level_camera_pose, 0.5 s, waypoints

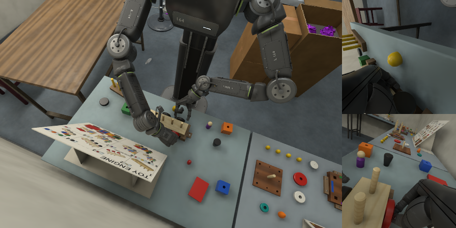R 57 765 276, 21 94 27, 80 0 -60, 0, tips 12 34 104, 15 42 105, 6 37 56, -9 35 50, -18 34 45. L 99 767 379, -8 59 -80, 87 -34 -35, 35, tips 13 -6 104, 12 -72 106, 5 -36 62, -8 -34 54, -18 -33 50. Base. Camera 801, 5 89 46, 100 -6 0
R514691319521594527580500440000t500500500i500500500m500500500r500500500l500500500 L525692345492559420587466465035t500500500i500500500m500500500r500500500l500500500 B500500500

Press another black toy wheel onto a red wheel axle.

Rt502504499i501496499l501500500 L525692345492559420587465466027t499493500i500506500m500499500
